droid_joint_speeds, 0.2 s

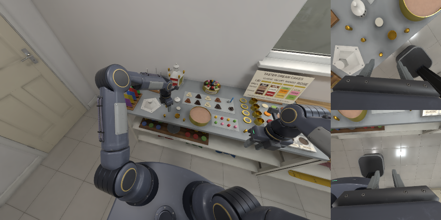R joints -27 -10 -29 118 -26 72 6, 303 -308 313, 0 0 -100, 0 -100 0, 35. L joints -2 48 10 83 -31 53 -21, 556 130 156, 6 -6 -100, -75 -66 -1, 65. Torso joints 560. Base. Head 14 52. Camera 45 17 787, 60 15 -79, 24 -97 0

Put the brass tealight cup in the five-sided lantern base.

[0.01, -0.01, -0.01, 0.01, -0.01, -0.01, -0.01, 0.68, -0.16, 0.74, 0.09, -0.60, -0.12, -0.06, -0.30, 0.41, 0.000, 0.000, 0.000, 0.00, 0.00, 0.00]
